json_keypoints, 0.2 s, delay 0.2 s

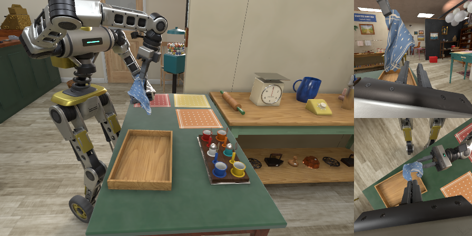R 431 -49 322, -31 -6 -95, -20 98 0, 2. L 362 -23 180, 26 -95 17, -91 -30 -28, 22. Base. Camera 909 -700 543, -38 80 -46, 89 45 4
{"right": {"points": [467.9, -42.0, 435.6, 433.1, -59.9, 321.7, 428.9, -38.7, 321.7]}, "left": {"points": [330.9, 91.5, 158.7, 342.7, -28.8, 173.8, 380.8, -16.4, 185.3]}, "base": [0.0, 0.0, 0.000]}

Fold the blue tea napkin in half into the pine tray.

{"right": {"points": [467.9, -42.0, 435.6, 433.0, -59.1, 321.6, 429.0, -39.5, 321.7]}, "left": {"points": [339.9, 69.1, 159.0, 351.8, -51.2, 174.0, 389.8, -38.8, 185.5]}}
